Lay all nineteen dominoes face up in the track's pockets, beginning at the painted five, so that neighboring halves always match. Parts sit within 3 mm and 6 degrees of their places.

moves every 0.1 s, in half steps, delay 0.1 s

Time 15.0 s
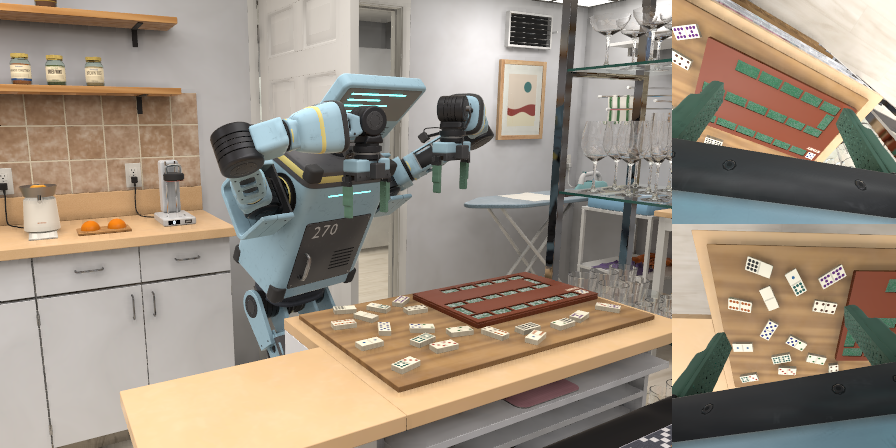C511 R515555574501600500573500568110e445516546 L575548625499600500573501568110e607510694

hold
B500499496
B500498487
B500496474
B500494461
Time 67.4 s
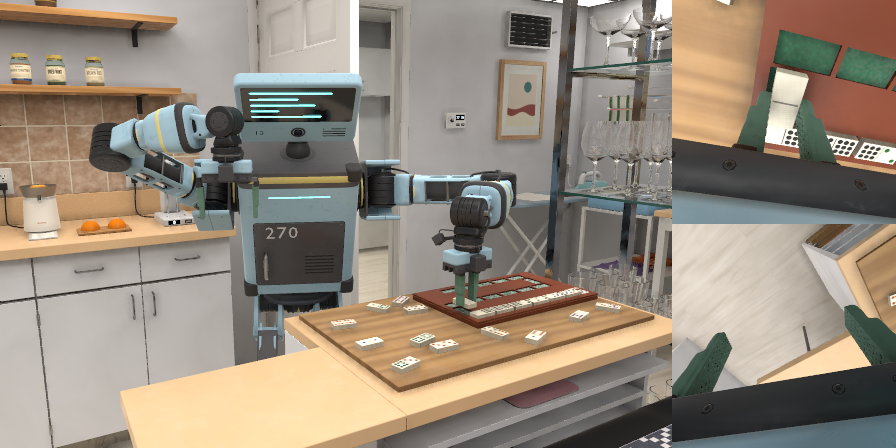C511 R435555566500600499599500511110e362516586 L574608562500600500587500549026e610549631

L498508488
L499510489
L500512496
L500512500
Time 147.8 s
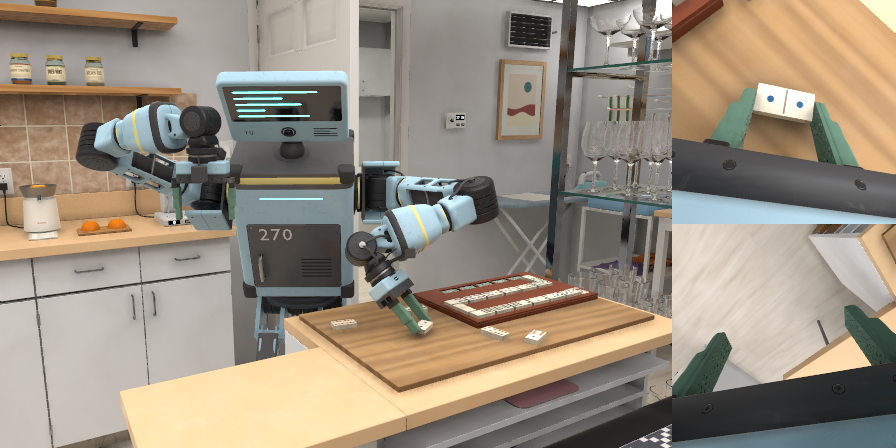C511 R422555562500600499600500498110e353516591 L544613536562571466452500412053e579547576

L501504502500500500500
hold
hold
hold
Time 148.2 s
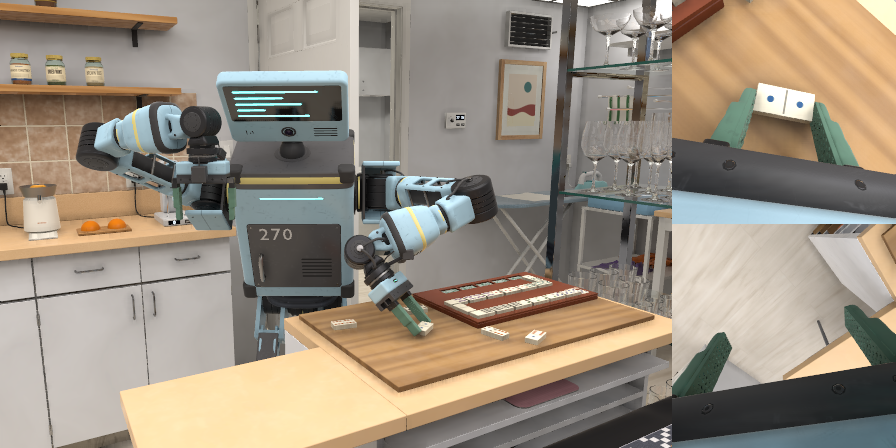C511 R422555562500600499600500498110e353516591 L544614537562571466452500412053e579547576

L500502500
L500506500
L499508498500498500500
L499508498
L500500500
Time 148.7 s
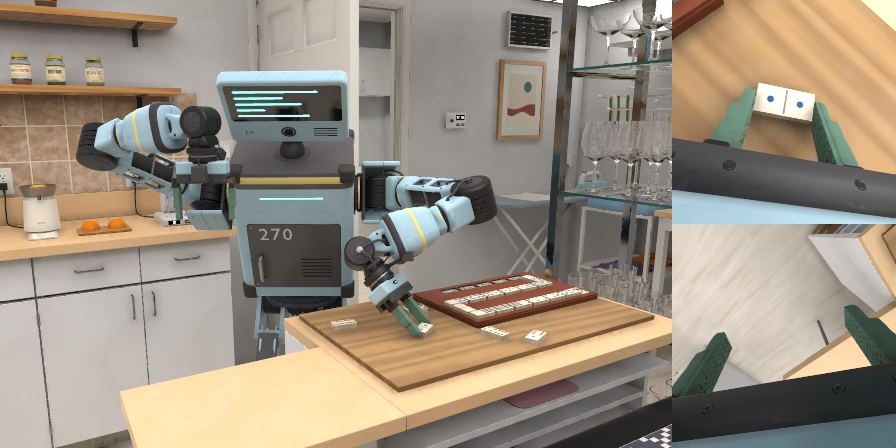C511 R422555562500600499600500498110e353516591 L544614536563570467453500412053e579548575

hold
hold
hold
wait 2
L500500500500500500513
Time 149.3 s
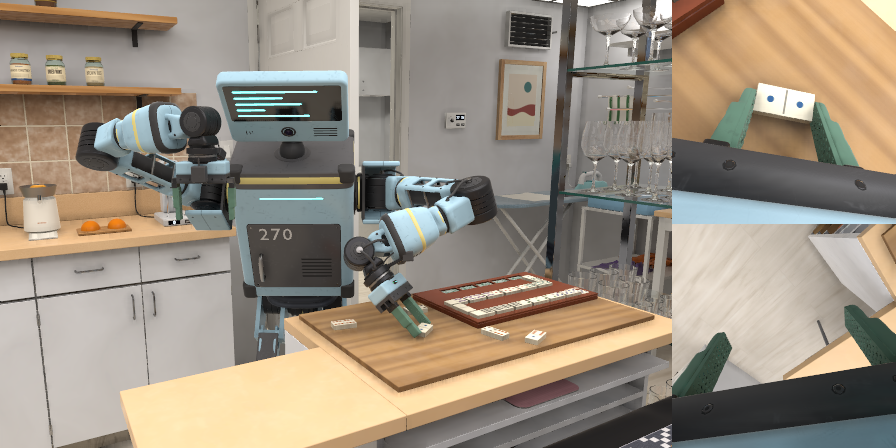C511 R422555562500600499600500498110e353516591 L544614537562571467453500412053e579548575

hold
hold
hold
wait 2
L493490504e494484497
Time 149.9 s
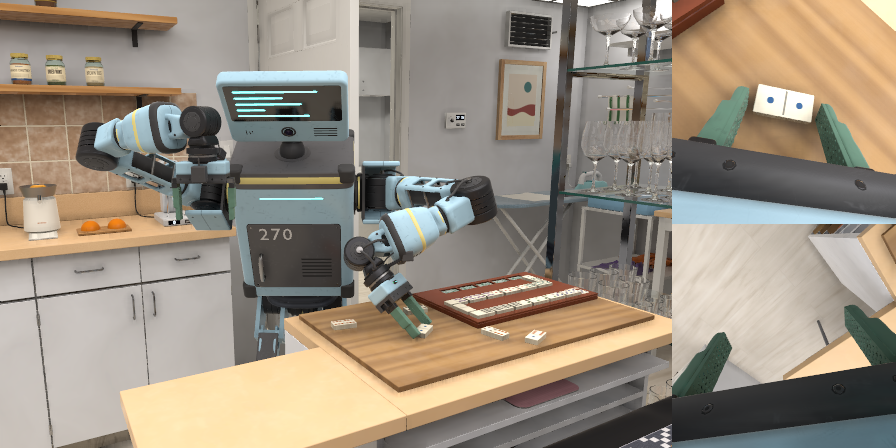C511 R422555562500600499600500498110e353516591 L544614537562571467453500412066e579548575

L485478506e487466494
L478464510e482452492
L479458512e480452493
L484460509e487462498
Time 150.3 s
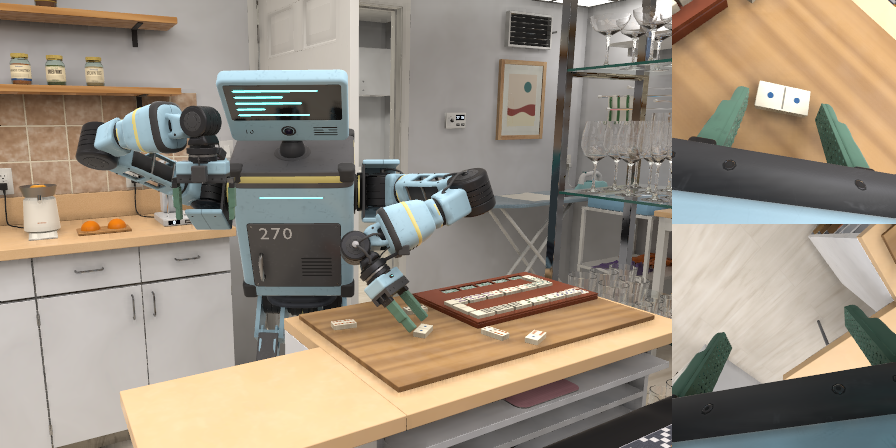C511 R422555562500600499600500498110e353516591 L541609538562571466453500412066e575539574

L491468505e497476502
L497480502
L501496502
hold
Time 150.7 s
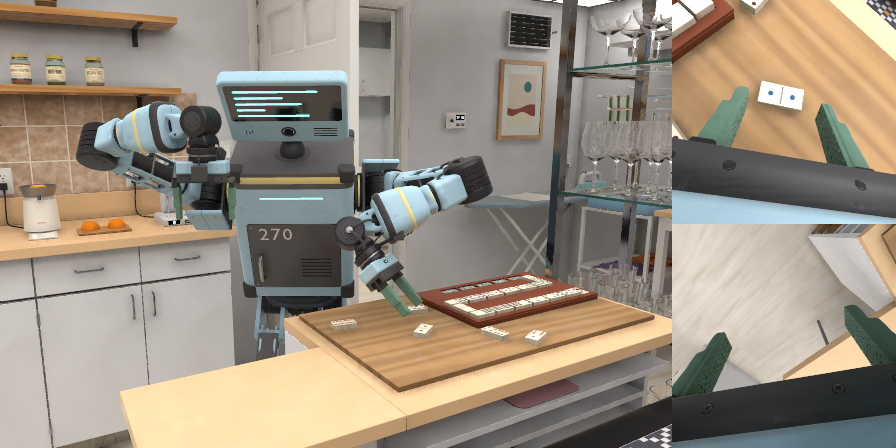C511 R422555562500600499600500498110e353516591 L539603539562571467453500412066e575535574

hold
hold
L502506499497492502477e491492496
L503510498491480505500e487488494
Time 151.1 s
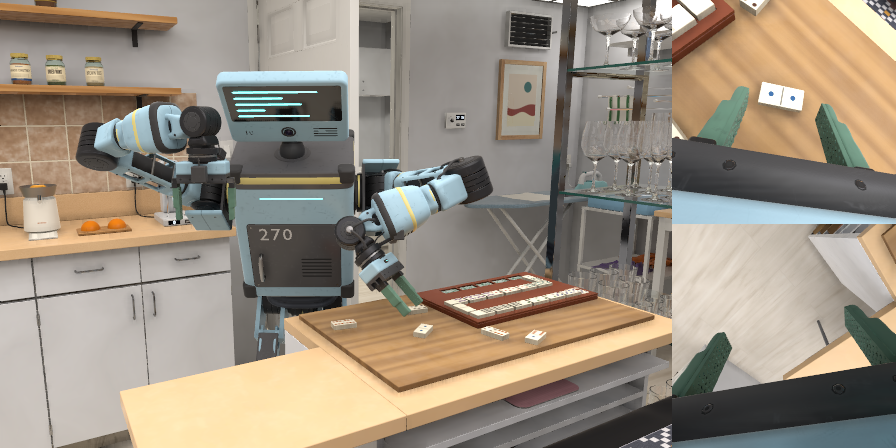C511 R422555562500600499600500498110e353516591 L539604539563571468457498410053e574535574

L507508496484460512500e493498495
L509506495477444520500e502510499
L510508494475436526500
L510508494477434529500
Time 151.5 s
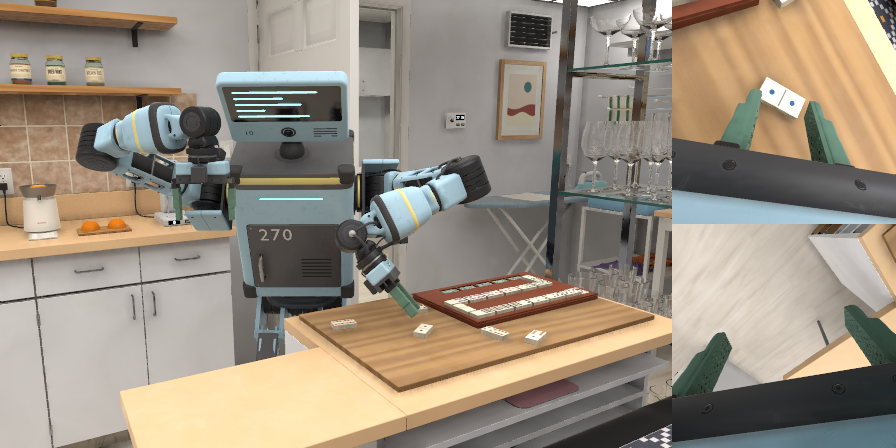C511 R422555562500600499600500498110e353516591 L541605538563575480492481402043e574536574

L507510496479434532500
L504510495481434536500
L503512494484436541500e537516525
L502512492484440544500e544512533
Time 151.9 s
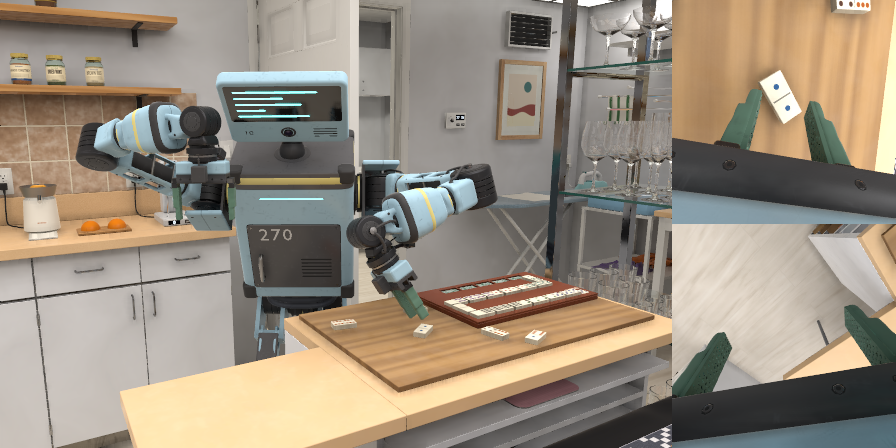C511 R422555562500600499600500498110e353516591 L542607537546589497546474415043e581540578

L501512490486442547500e547514538
L499512489489444550500e553532544
L498510492491456544500
L499508494493466536500
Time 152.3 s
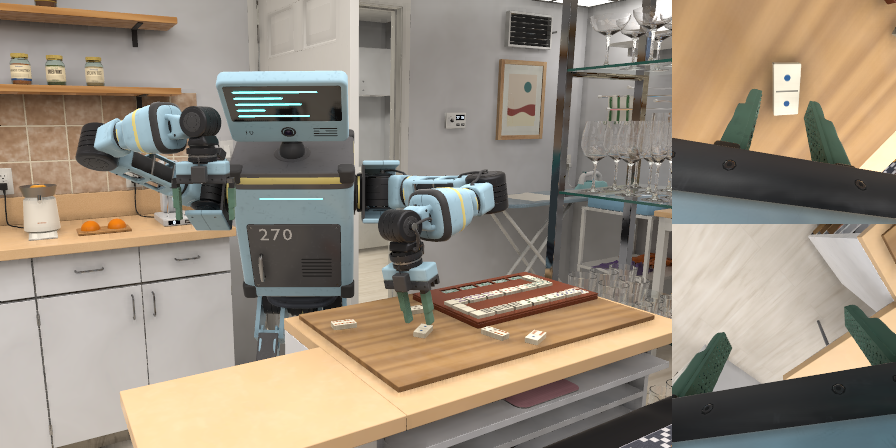C511 R422555562500600499600500498110e352516591 L542610535513599501582490443043e591546586

L497504495496478525500
L498502497497488515500
L499502498
L500504500
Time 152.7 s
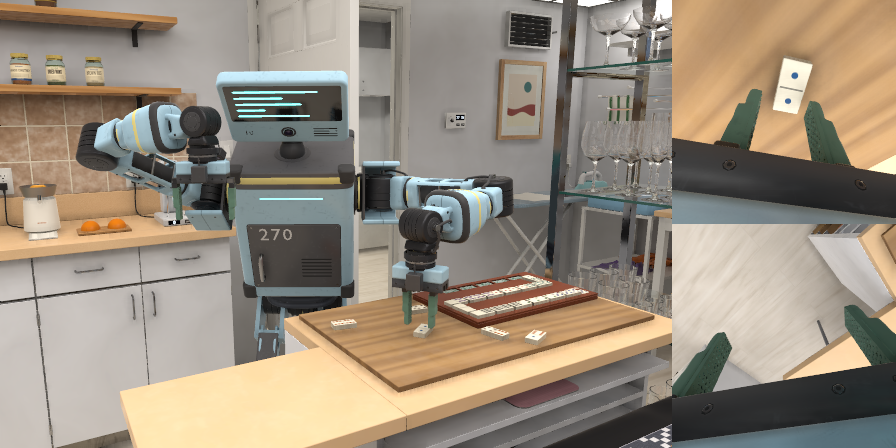C511 R422555562500600499600500498110e352516591 L542611534500600500588500453043e595548590

hold
hold
hold
L501510493
L502520487
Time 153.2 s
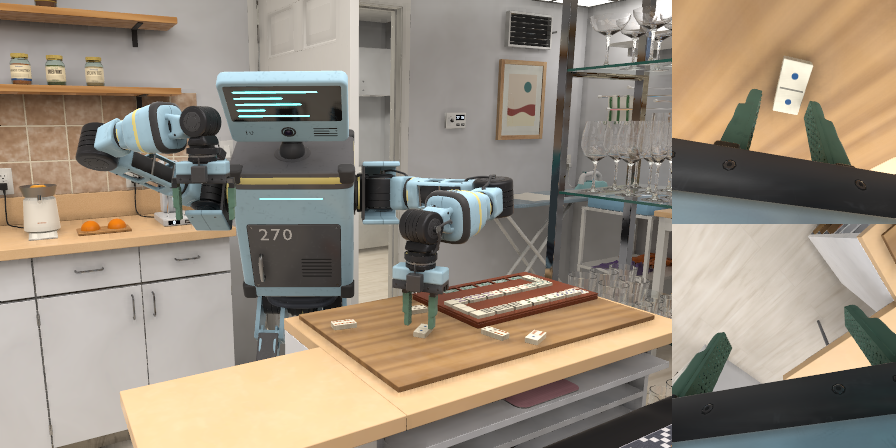C511 R422555562500600499600500498110e353516591 L542611534500600500588500453043e594548590

L502522492
L501514497
L500506500
hold
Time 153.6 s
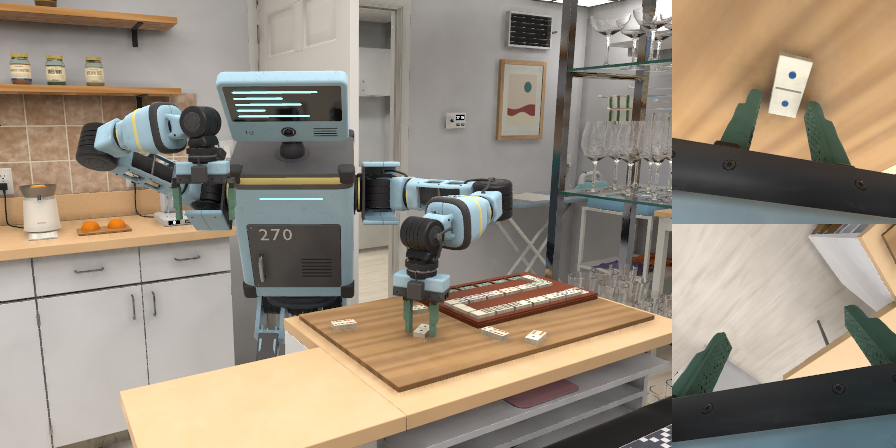C511 R422555562500600499600500498110e353516591 L542615532500600500588500453043e594550589

L500500500500500500472
hold
hold
hold
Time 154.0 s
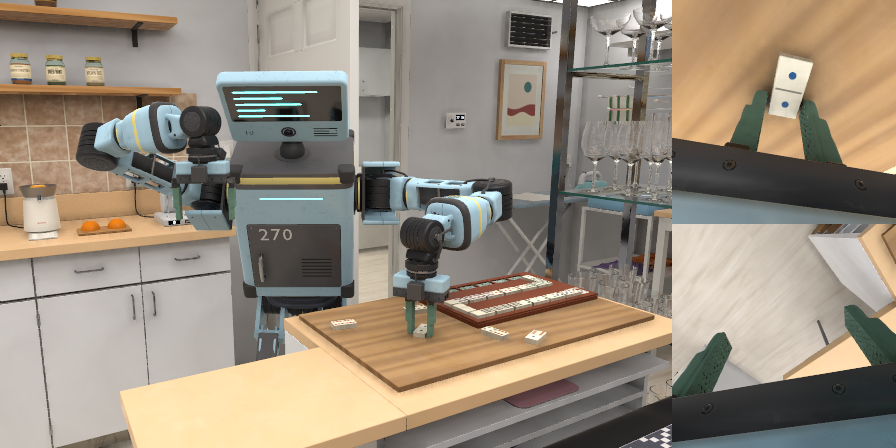C511 R422555562500600499600500498110e353516591 L542615532500600500588500453026e594550589

hold
hold
L500482500
L501464502
L510458513500502500500
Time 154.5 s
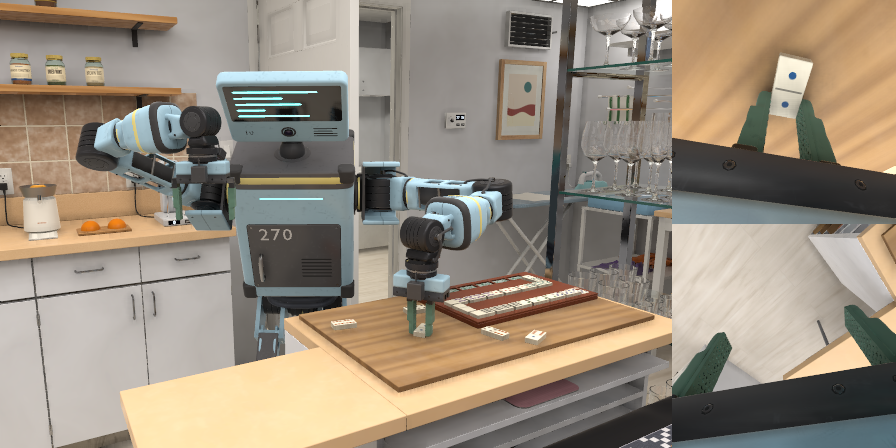C511 R422555562500600499600500498110e353516591 L542612532500600500588500453026e594548589

L526464529500504500500
L550474555502508499500
L568482579502514499500e557496587
L579490593500516500500e560502609
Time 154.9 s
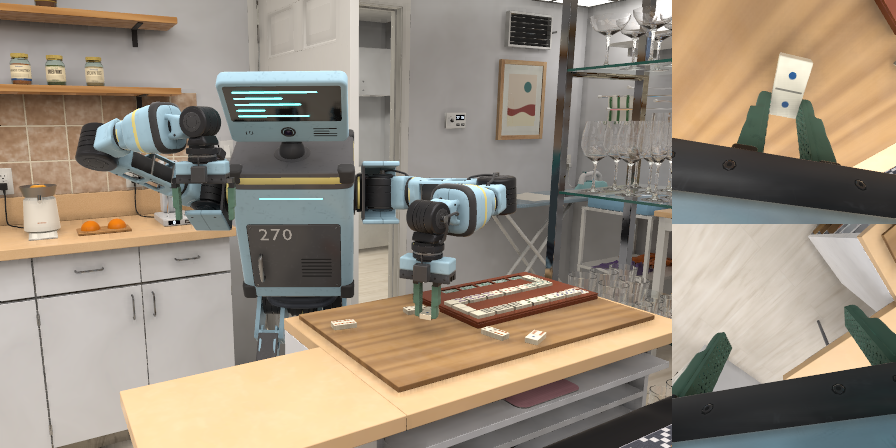C511 R422555562500600499600500498110e352516591 L550605541501600500586499449026e603547602

L582496599501516502500
L582502599503518501500
L583502598502518499500
L582500596502516499500
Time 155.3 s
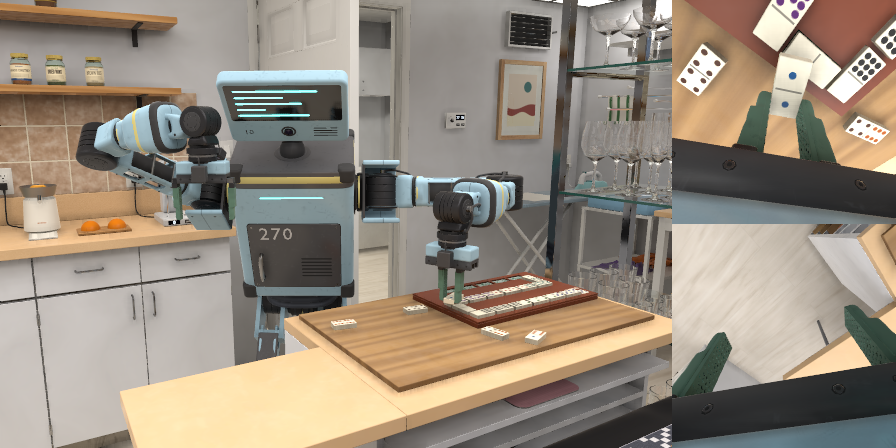C511 R422555562500600499600500498110e352516591 L568605562500600500578500438026e613550630

L581500597502516499500
L582502599502518499500e498526634
L581502597502518499500e485530631
L582500596500516500500e473530626
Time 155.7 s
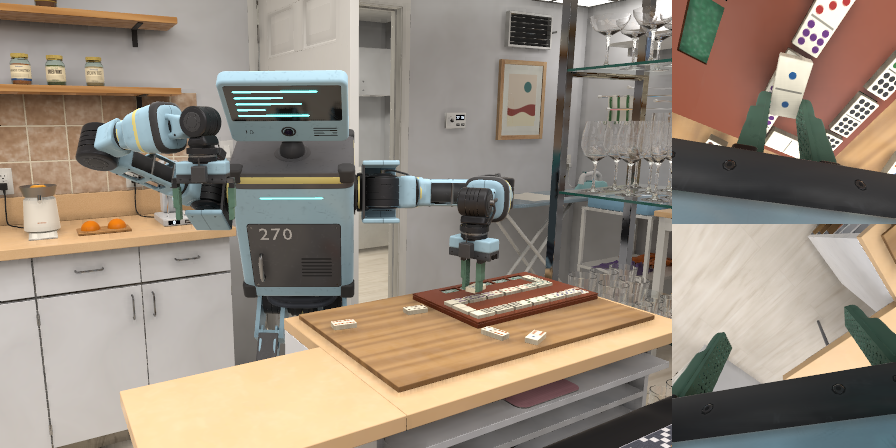C511 R422555562500600500600500498110e353516591 L586605584500600500570500428026e612556659

L582500596500516500500e462522619
L582502596502516499500e456518613
L583502598502516499500e451516599
L580504595500518500500e449492589
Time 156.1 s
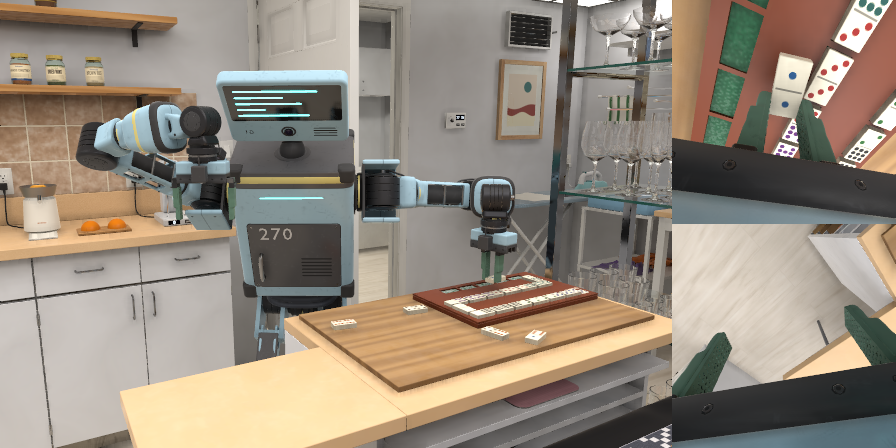C511 R422555562500600499600500498110e352516591 L604605605500600500560500420026e603560684

L579506593502518499500e453476575
L569508580502514499500
L556510565500510500500
L537510541500508500500
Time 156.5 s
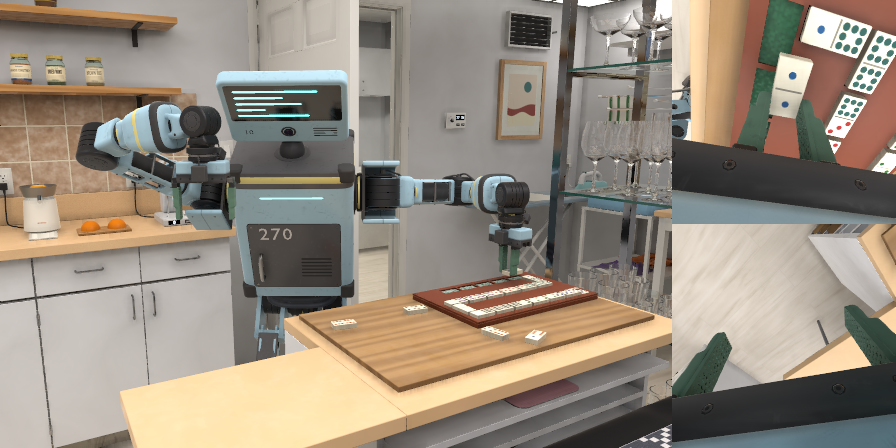C511 R422555562500600499600500498110e352516591 L619606624500600500551500414026e594557697

L519508521
L507506508501502497500
hold
L500502500
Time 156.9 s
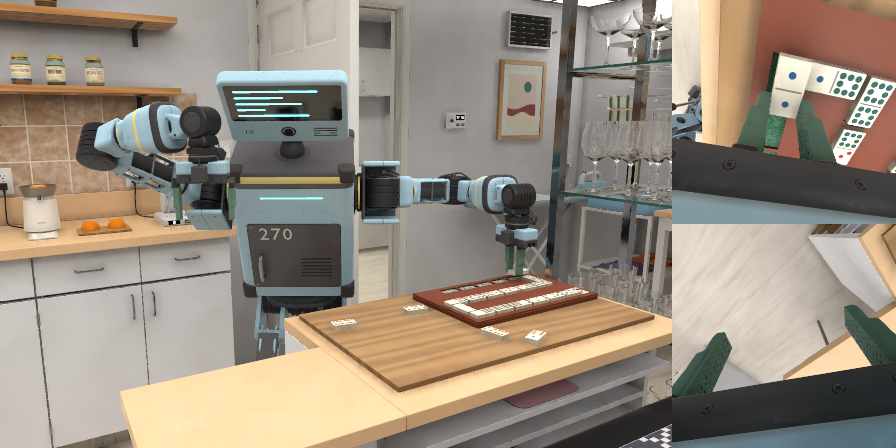C511 R422555562500600499600500498110e352516591 L623608628501600500548500412026e592557699

hold
hold
hold
L494504501
L488508502
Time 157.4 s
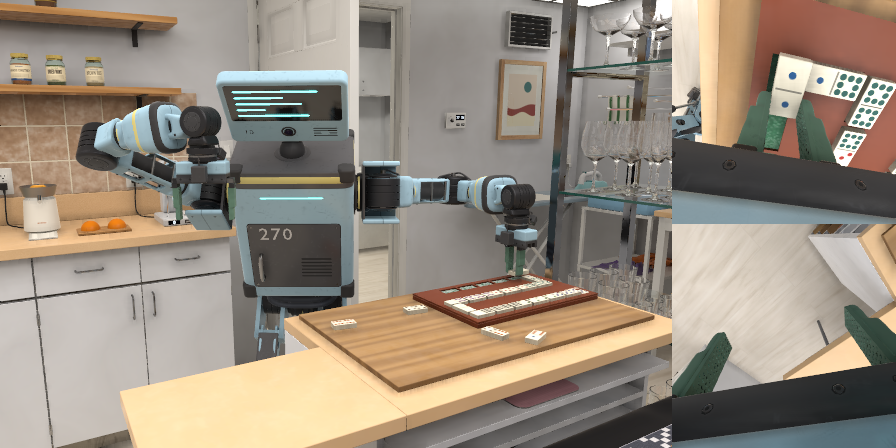C511 R422555562500600499600500498110e353515591 L623608628501600500548500412026e592557699

L490510503e494510506
L498508501
L500508500
L500508500
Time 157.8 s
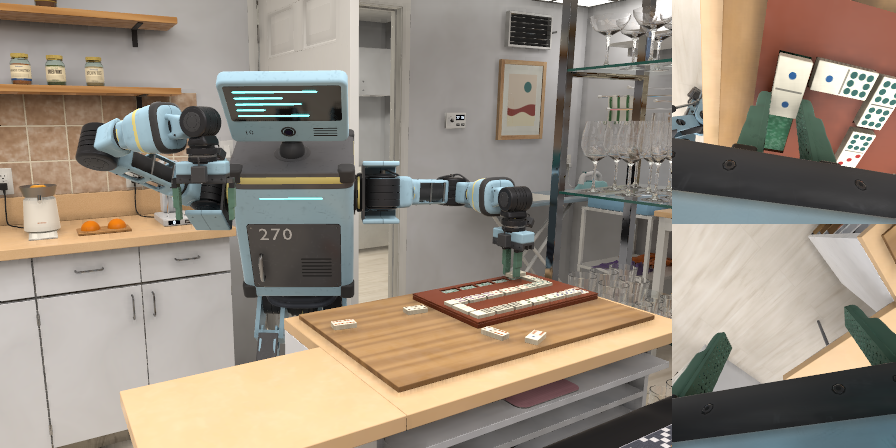C511 R422555562500600499600500498110e353516591 L622610628501600500548500412026e591558700

L500508500
L500506500500500500510
hold
hold
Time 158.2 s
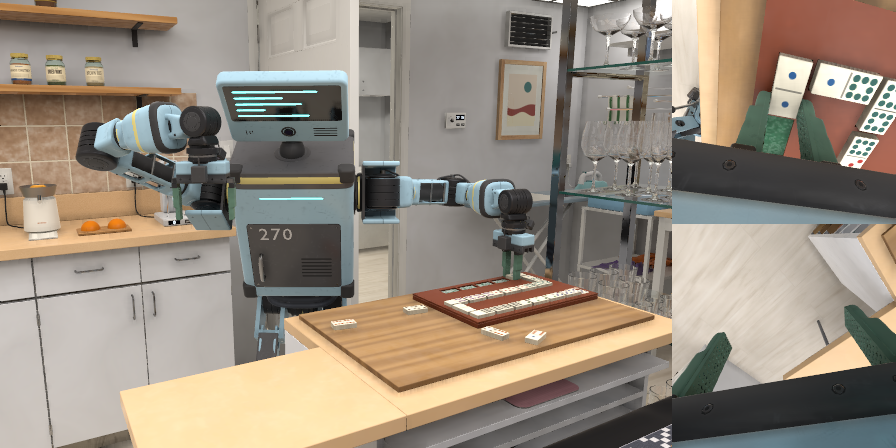C511 R422555562500600499600500498110e353516591 L622611629501600500548500412036e591558700

hold
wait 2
L500488500
L501474497500500500507
L498472485500498500500
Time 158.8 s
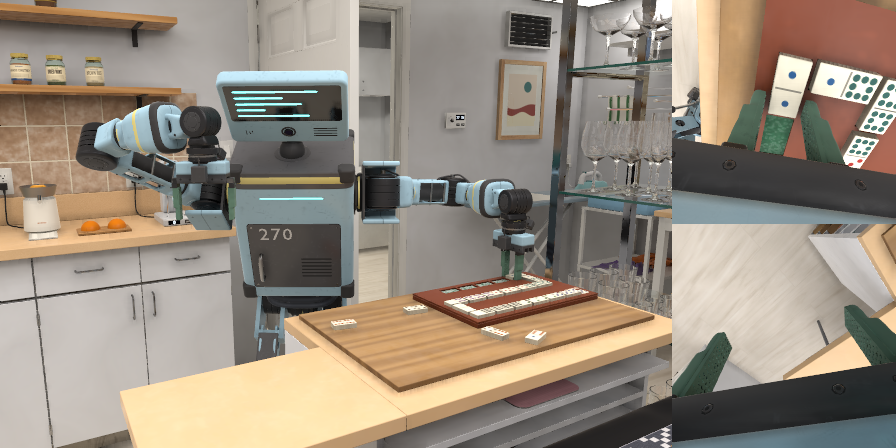C511 R422555562500600499600500498110e353516591 L622609628501600500548499412038e592558700

L492476466500496500500e521498476
L486484432500492500500e539500452
L482490404500490500500e556494424
L481494389501488502500e560490408
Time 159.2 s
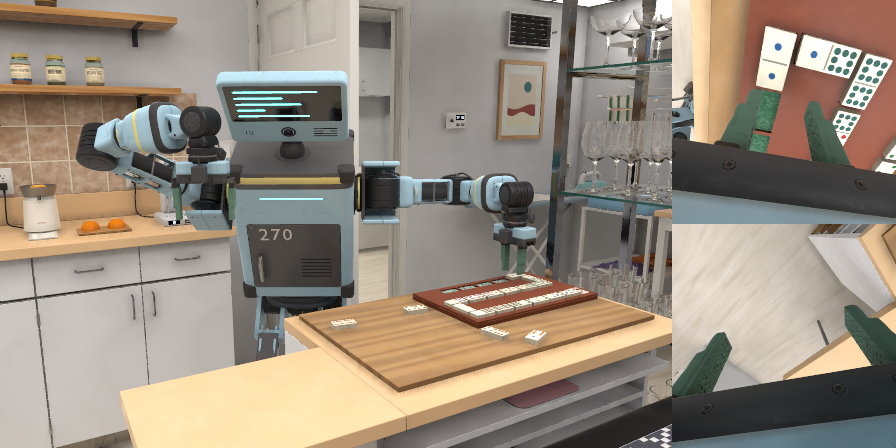C511 R422555562500600499600500498110e353515591 L620605618501600500552499415043e600557689

L478498384500488500500e555492402
L477500382500488500500e548494394
L478498384500488500500e540492392
L478498384500488500500e532490390
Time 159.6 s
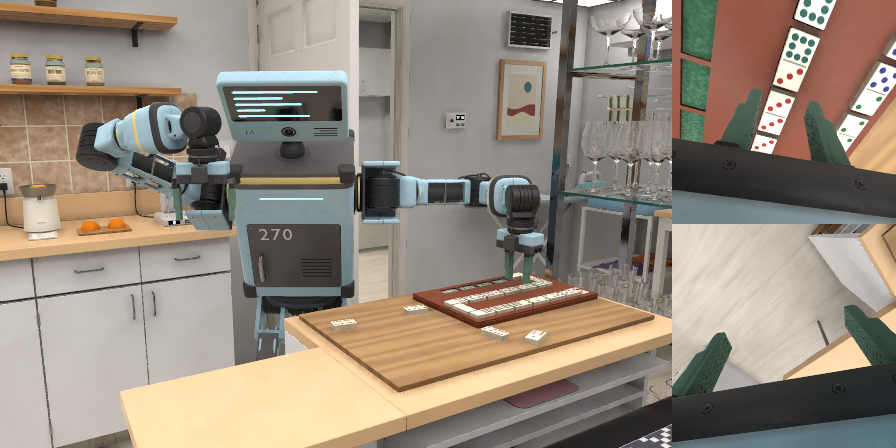C511 R422555562500600499600500498110e353516591 L615605592500600500560500420043e611555666

L477500382500488500500
L479500383497488499500
L478500384497488499500
L478500384500488500500
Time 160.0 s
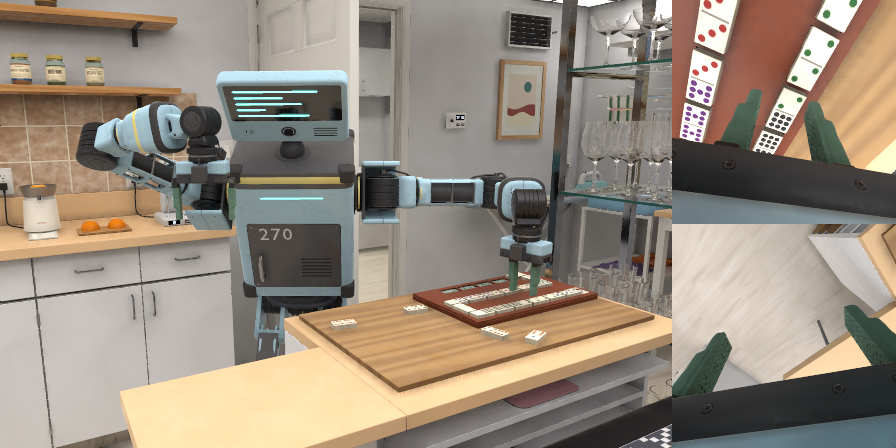C511 R422555562500600499600500498110e353516591 L610605567500600500567500426043e614552641

L478502384500488500500
L477506382497486499500
L479510386497488499500e470490391
L481516402500490500500e465494407
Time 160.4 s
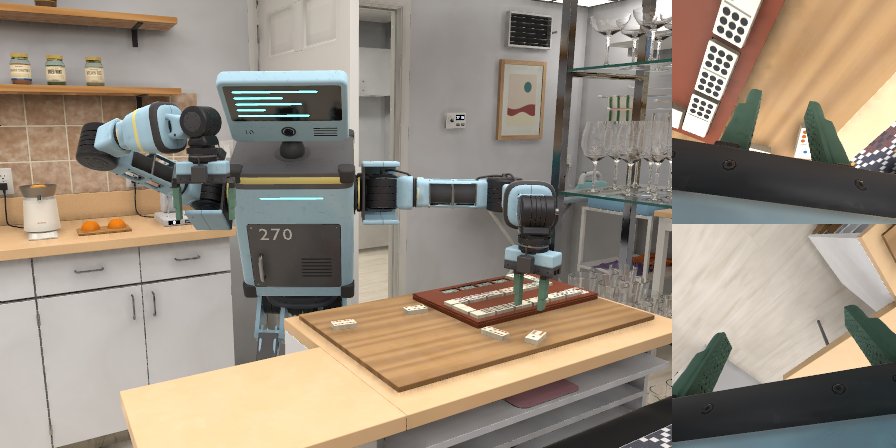C511 R422555562500600499600500498110e353516591 L604606541500600500574500433043e609550615

L487520420499492498500e467500427
L492522449499494498500
L497516474
L500508491
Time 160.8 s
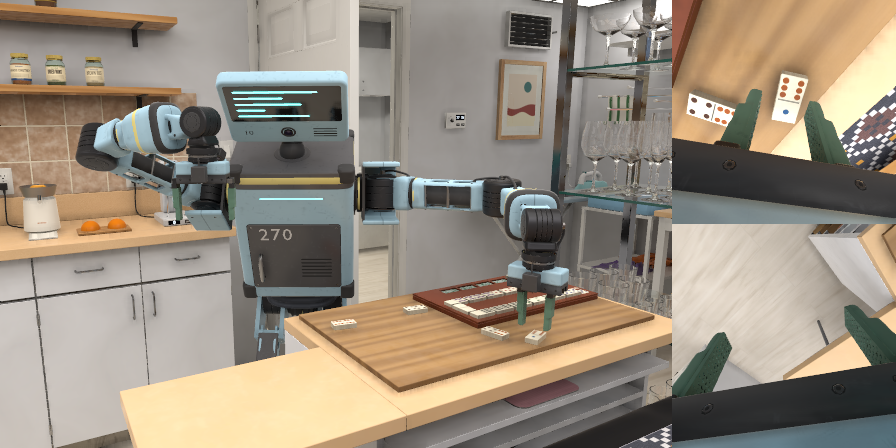C511 R422555562500600499600500498110e353516591 L602610526500600501577500437043e603550603

L502504499
hold
hold
L501512497
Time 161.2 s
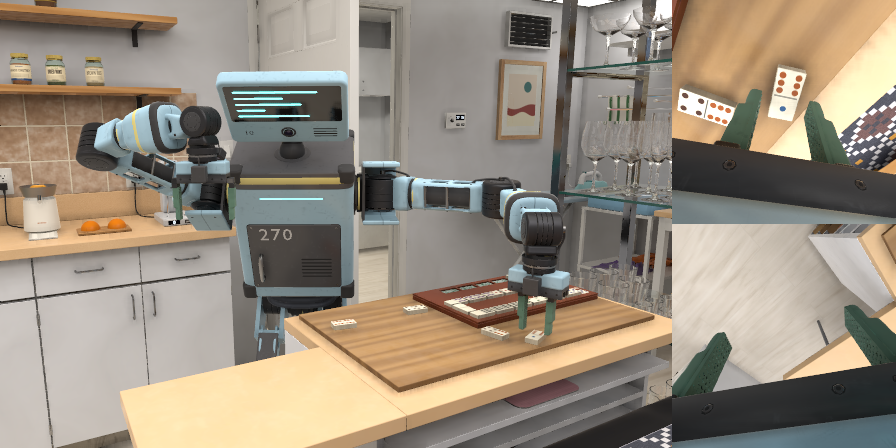C511 R422555562500600499600500498110e353516591 L602611526500600500577500437043e603551603

L501522497
L501520497
L500514500
hold
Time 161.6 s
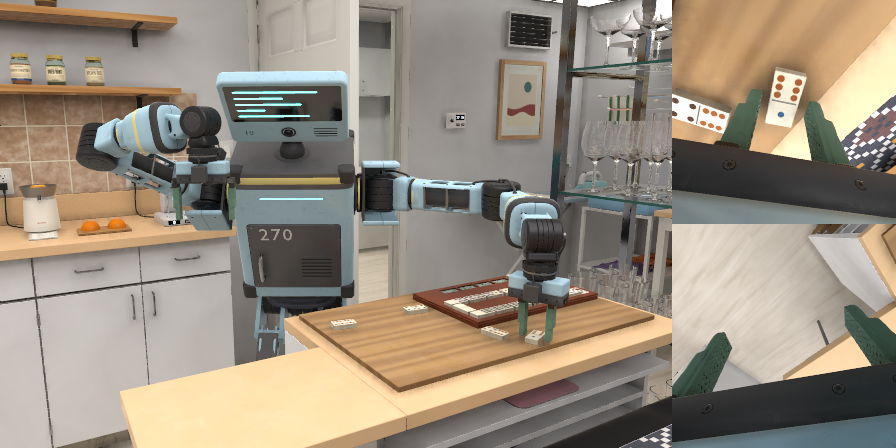C511 R422555562500600499600500498110e353516591 L602615525500600500577500437043e603552602

hold
hold
L500500500500500500472
hold
hold
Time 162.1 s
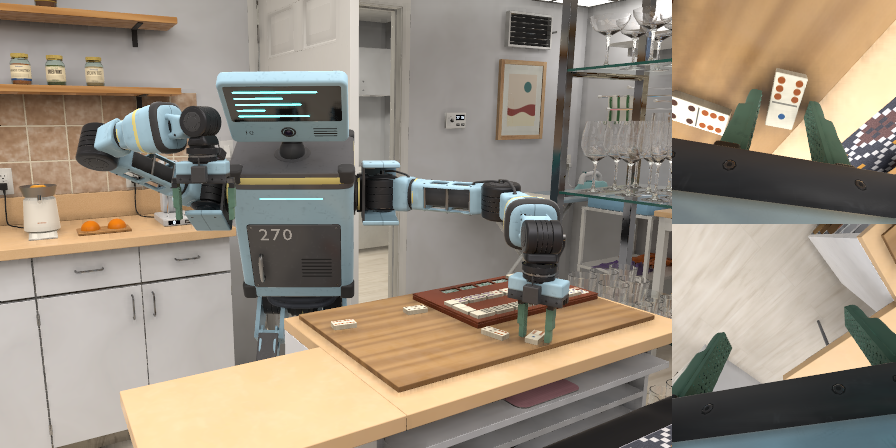C511 R422555562500600499600500498110e353516591 L602615525500600500577500437030e603552602

hold
hold
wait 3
L500482500
L501464502500498500500
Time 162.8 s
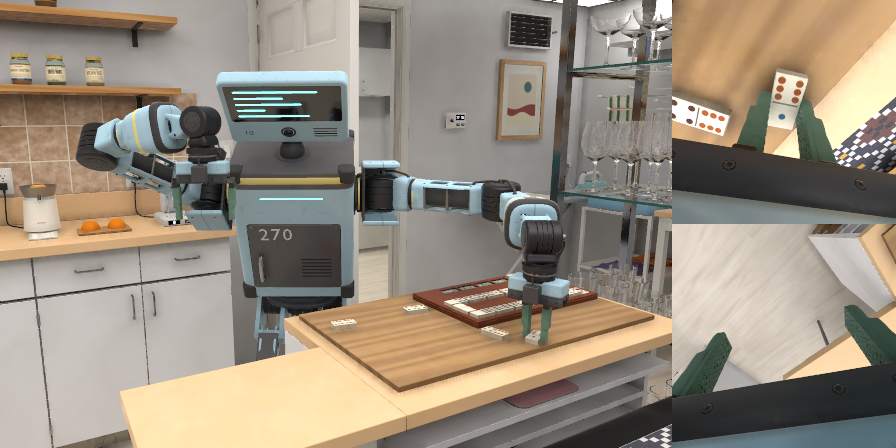C511 R422555562500600499600500498110e353516591 L602614525500600500577500437026e603552602

L501460513500490500500
L503466530500476500500
L507474556500454500500
L509482580501434502500
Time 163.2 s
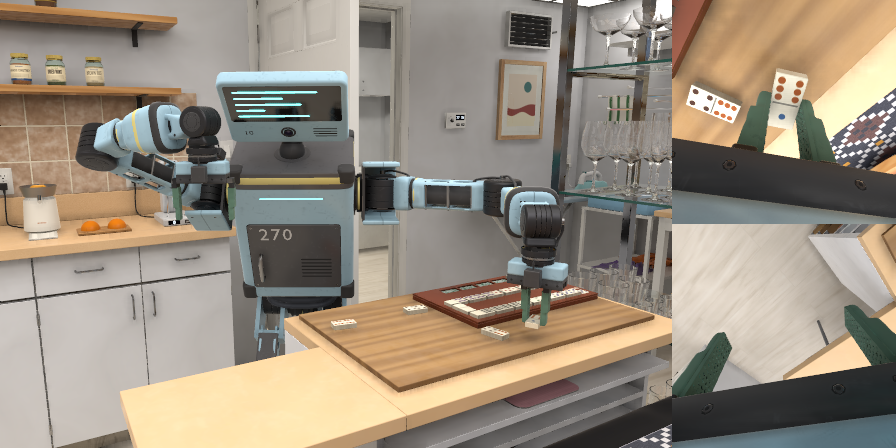C511 R422555562500600499600500498110e353516591 L602606532501600500588499453026e607550609

L511490595501424502500
L508496599500420500500
L509500601500418500500
L509500601501418502500
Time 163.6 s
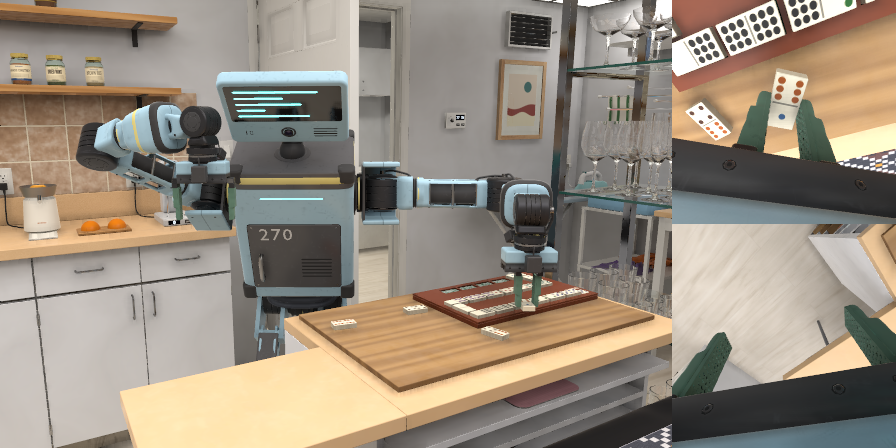C511 R422555562500600499600500498110e353516591 L605604553501600499600499510026e613551630

L509502601501420502500
L510502598501420502500e502510596
L510502598501418502500e497514596
L509500601501418502500e489514598
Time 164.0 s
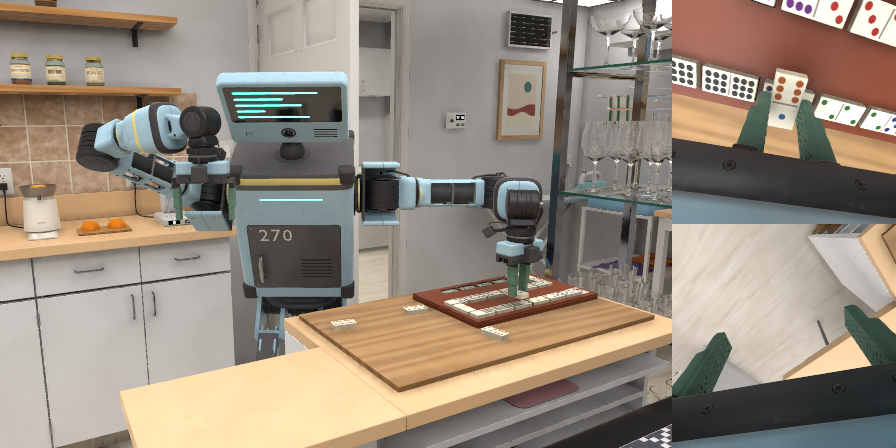C511 R422555562500600500600500498110e353516591 L607605574500600500576500565026e613553652

L509500601501418502500e482514598
L510502598503420501500
L510502598502418499500
L510502598500418500500e461510601
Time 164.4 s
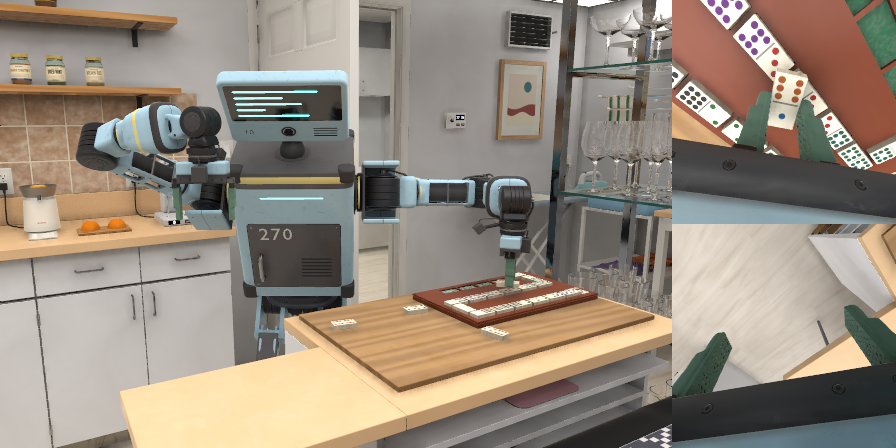C511 R422555562500600499600500498110e352516591 L609605596500600500524500597026e608555673

L510504598500420500500e454516593
L509506596501422502500e450510586
L507510581501432502500e452510573
L506512563500446500500
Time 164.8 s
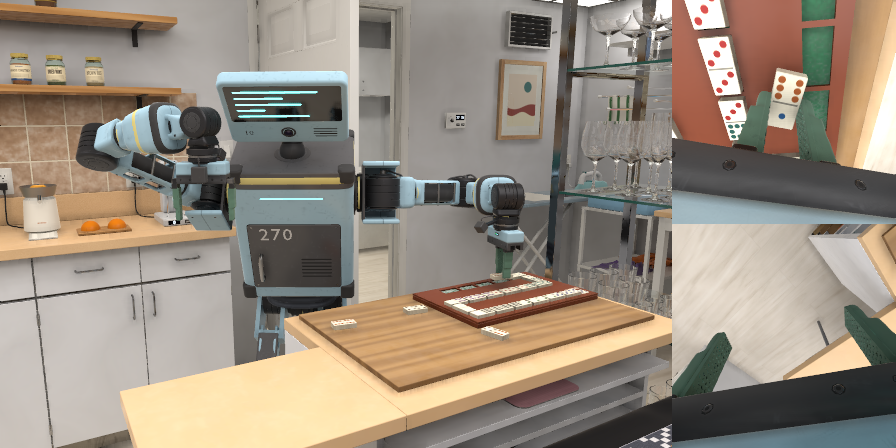C511 R422555562500600499600500498110e353515591 L611606616500600499468500595026e598558692

L503512542502464499500
L501504522500480500500
L500504509
L502504503
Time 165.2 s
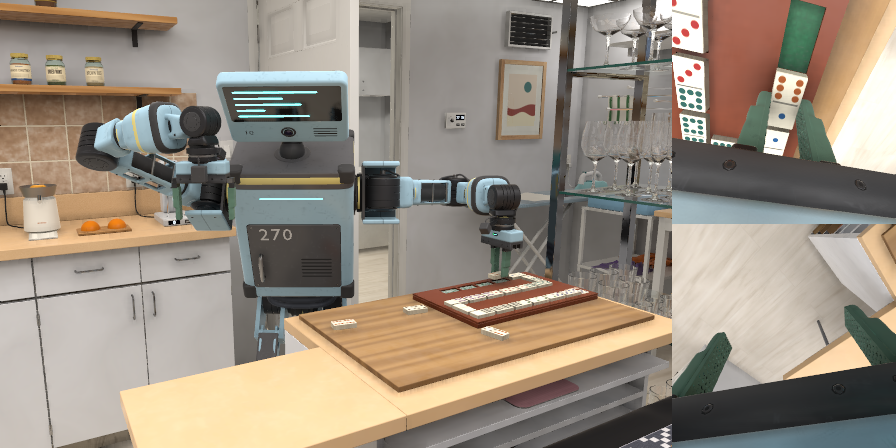C511 R422555562500600499600500498110e353516591 L611608622500600500451500587026e593558698

hold
hold
hold
L506502503501500502500
L513504506499500503500
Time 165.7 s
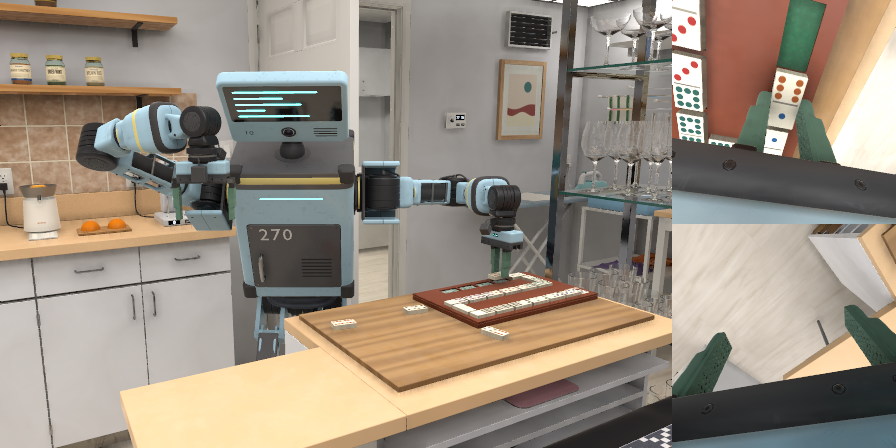C511 R422555562500600499600500498110e353516591 L612608623500600500451500587026e593558698

L510508506
L504510502
L500512500
L500510500
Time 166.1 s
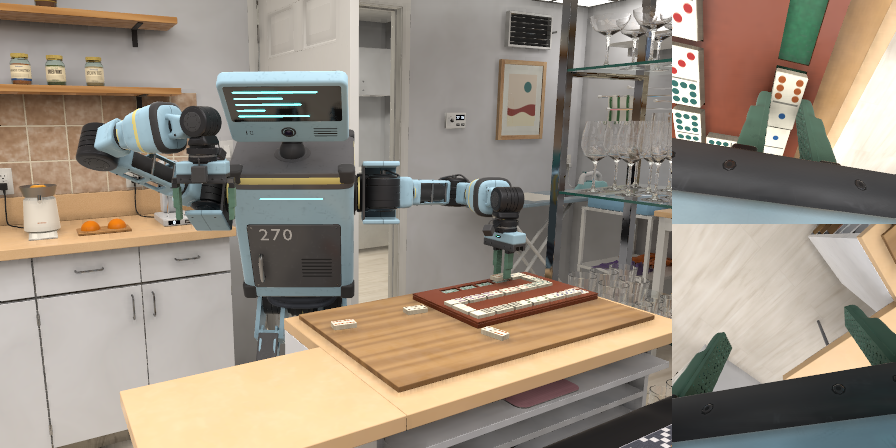C511 R422555562500600499600500498110e353516591 L613610624499600499451500587026e593559698

L500508500
L500506500500500500510
Le501508497
hold
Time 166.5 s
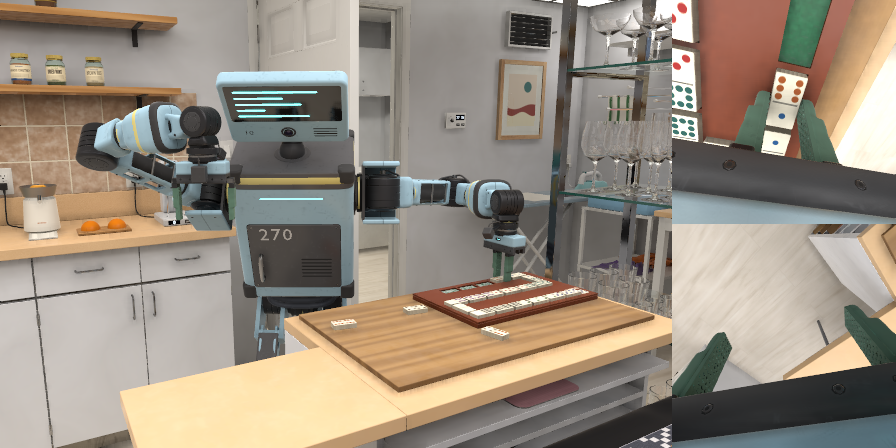C511 R422555562500600499600500498110e353516591 L613611624499600499451500587036e593559698

hold
hold
hold
L500488500
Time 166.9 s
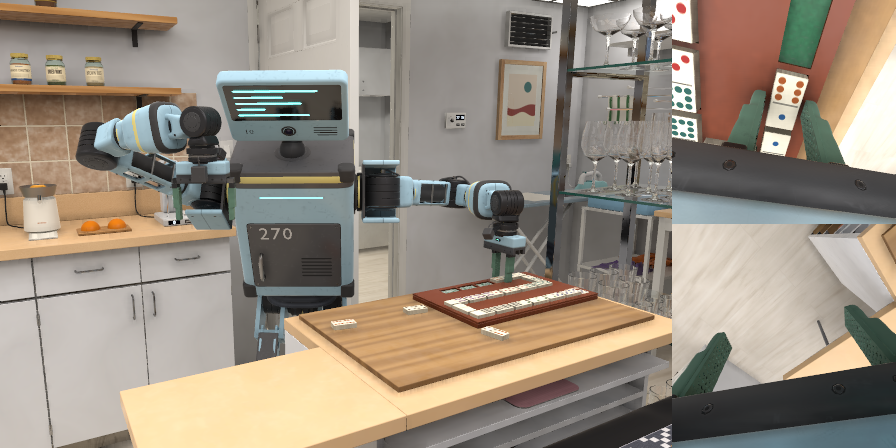C511 R422555562500600499600500498110e352515591 L613611624499600499451500587036e593560698

L500474500
L500462500
L500458500
L500464500e502500499
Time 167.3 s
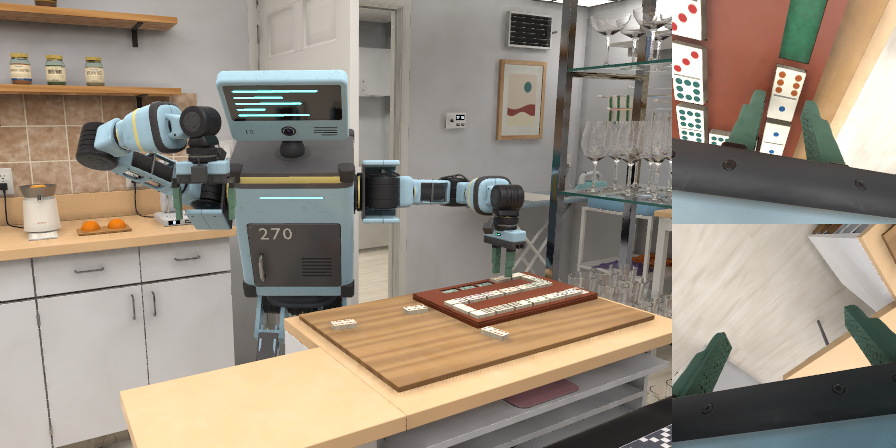C511 R422555562500600499600500498110e352515591 L614605624499600499451500587036e593557698

L500476500e502500496
L500488500e502500496
hold
hold
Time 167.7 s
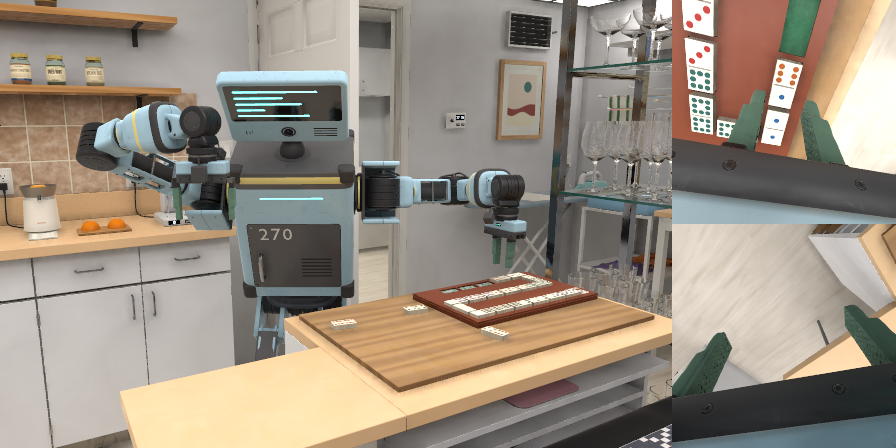C511 R422555562500600499600500498110e353515591 L613601624499600499451500587036e593558698

hold
hold
B500496498
B500490494
B500482489
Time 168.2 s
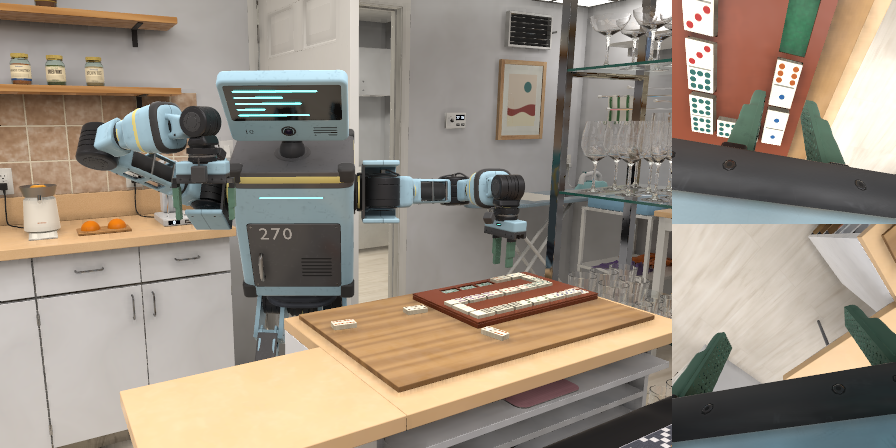C511 R422555562500600499600500498110e350515592 L613601623498600499452500588036e592558697

B500476486
B500471483
B499468481
B499467480
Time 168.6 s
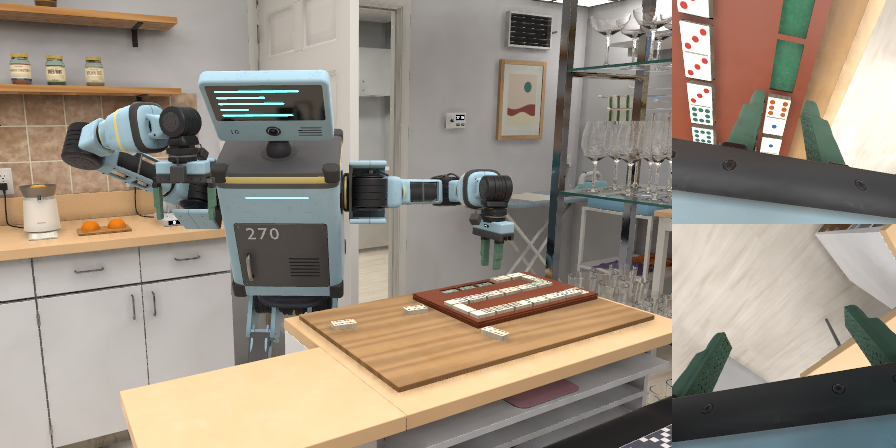C511 R406555565500600499600500493110e335515598 L600601617498600500456500590036e582558691

B500468481
B500471483
B500475485
B500481488
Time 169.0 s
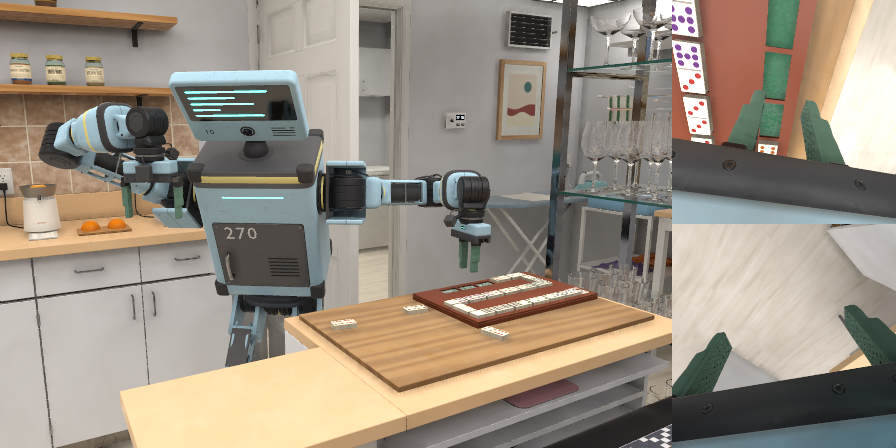C511 R387555569500600499599500488110e319515606 L583601610499600500461500592036e570558685

B500488492
B500494497
hold
hold
